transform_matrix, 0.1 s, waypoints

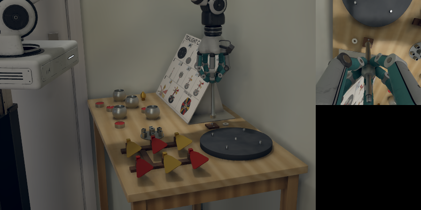R 599 334 965, 0 0 -100, -95 30 0, 20, tips 0 -17 146, 17 -5 146, 11 14 146, -10 15 146, -17 -5 146. Base. Camera 655 -1158 1357, -16 94 -31, 99 16 -3
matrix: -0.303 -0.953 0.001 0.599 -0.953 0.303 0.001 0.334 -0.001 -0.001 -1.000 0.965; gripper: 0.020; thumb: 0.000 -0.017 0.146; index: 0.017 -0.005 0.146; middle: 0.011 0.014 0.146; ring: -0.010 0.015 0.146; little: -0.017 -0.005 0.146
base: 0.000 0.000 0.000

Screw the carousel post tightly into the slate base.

matrix: -0.303 -0.953 0.002 0.624 -0.953 0.303 0.003 0.286 -0.003 -0.001 -1.000 0.989; gripper: 0.005; thumb: 0.000 -0.007 0.140; index: 0.003 0.000 0.138; middle: 0.001 0.002 0.138; ring: -0.001 0.002 0.138; little: -0.003 -0.001 0.138
